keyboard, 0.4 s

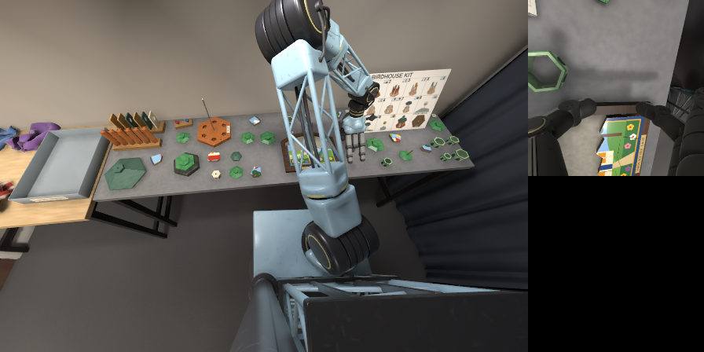R 419 730 555, 12 98 -18, 11 -20 -97, 57, tips 0 -41 165, 30 119 162, 0 40 167, -30 123 159. Base. Head -2 63. Camera 804, 0 89 45, 100 0 0

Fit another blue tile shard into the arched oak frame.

> d98 r4 w26 i2 q21 j2 thumb 0 -1 1 index 0 3 -2 ring 0 1 -2
